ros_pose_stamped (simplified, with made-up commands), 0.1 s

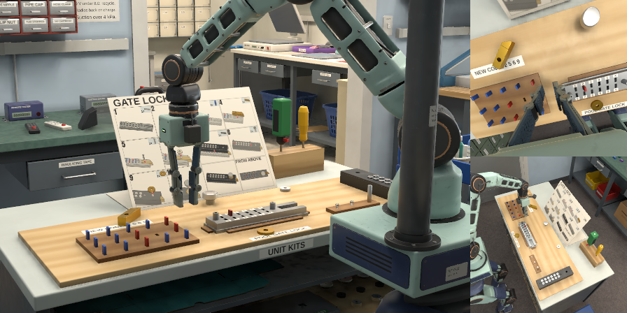R 465 278 964, -1 0 -100, 0 -100 0, 24. Base. Camera -841 912 1395, 84 -49 -23, -50 -86 0
pose: {position: {x: 0.4646, y: 0.2781, z: 0.9644}, orientation: {x: 1.000, y: 0.002, z: -0.004, w: 0.000}}
gripper: {position: 0.0240}
base: {forward: 0.0000, left: 0.0000, turn_left: 0.000}

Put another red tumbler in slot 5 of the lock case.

pose: {position: {x: 0.4777, y: 0.3128, z: 0.9574}, orientation: {x: 1.000, y: 0.002, z: -0.002, w: -0.002}}
base: {forward: -0.0001, left: 0.0001, turn_left: 0.000}
